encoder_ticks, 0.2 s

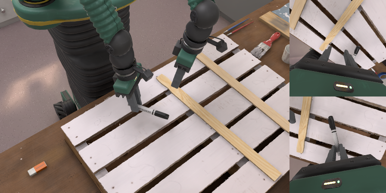R joints -3 41 13 109 -12 20 -15, 515 -68 185, 17 12 -98, 61 -79 1, 15. L joints -13 43 -3 85 10 57 40, 531 79 257, -10 -10 -99, 59 -81 2, 50. Torso joints 716. Camera 1023 -368 1004, -51 33 -79, 51 86 3
2018,2517,2200,3285,1916,2273,1875,15,1904,2536,2012,3016,2166,2700,2509,50,716

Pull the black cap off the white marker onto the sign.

2043,2477,2246,3371,1897,2244,1817,0,1888,2543,2007,3043,2207,2672,2594,50,716
